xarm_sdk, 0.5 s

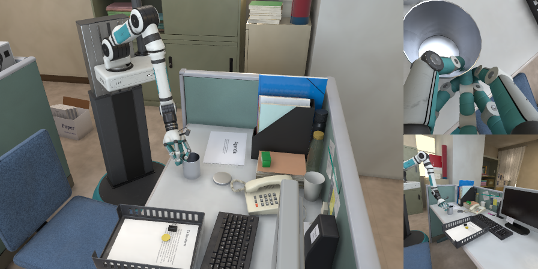R 618 29 68, 62 -17 -77, -50 -84 -21, 17, tips 0 -28 147, 8 0 146, -5 6 148, 1 -13 141, -14 -4 142. Camera 1739 -509 999, -73 43 -54, 53 85 -3
arm.set_servo_cartesian([617.8, 28.8, 68.1, -164.4, -37.1, -40.6])
arm.set_gripper_position(90)
arm.move_thumb(0.0, -27.6, 147.3)
arm.move_index(7.7, 0.1, 146.2)
arm.move_middle(-5.3, 6.2, 148.0)
arm.move_ring(1.0, -13.2, 140.7)
arm.move_little(-14.0, -4.2, 142.3)

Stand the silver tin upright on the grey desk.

arm.set_servo_cartesian([617.5, 28.7, 67.7, -164.6, -37.1, -40.6])
arm.set_gripper_position(191)
arm.move_thumb(0.0, -38.1, 145.8)
arm.move_index(24.8, -7.4, 146.2)
arm.move_middle(11.8, 20.6, 147.1)
arm.move_ring(-13.8, 14.3, 144.6)
arm.move_little(-29.6, -9.7, 145.6)
